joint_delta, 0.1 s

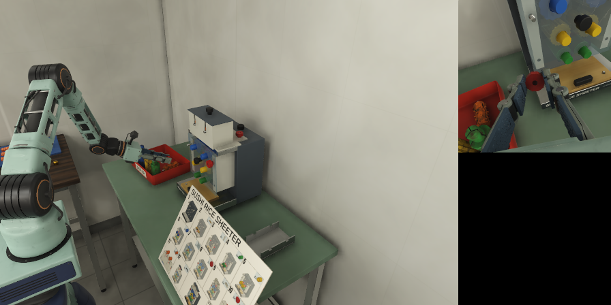R joints -64 51 -5 104 -94 56 -32, 520 368 185, 89 -17 -43, -15 -99 7, 29. Torso joints 433. Base. Camera 137 -758 841, 47 74 -48, 84 -54 0

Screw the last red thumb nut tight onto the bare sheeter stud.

R481503473521459519333494
